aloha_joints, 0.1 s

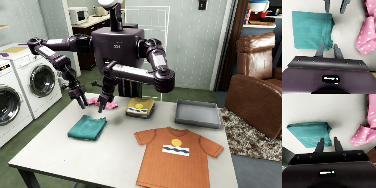R joints 89 74 -103 144 -60 -7 62, 296 -142 891, 6 37 -93, -99 -5 -9, 32. L joints 79 28 -92 132 -72 -23 100, 298 -26 888, 12 -34 -93, -99 -5 -11, 32. Torso joints 704. Base. Camera 1074 472 1513, -82 -27 -51, -30 95 -1
[1.378, 0.487, -1.608, 2.296, -1.254, -0.403, 1.747, 0.29, 1.554, 1.291, -1.801, 2.510, -1.049, -0.117, 1.075, 0.29, 0.704, 0.000, 0.000, 0.000]

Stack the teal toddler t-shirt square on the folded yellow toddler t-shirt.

[1.468, 0.458, -1.646, 2.229, -1.229, -0.303, 1.741, 0.34, 1.595, 1.301, -1.774, 2.498, -1.108, -0.049, 1.089, 0.29, 0.704, 0.000, 0.000, 0.000]
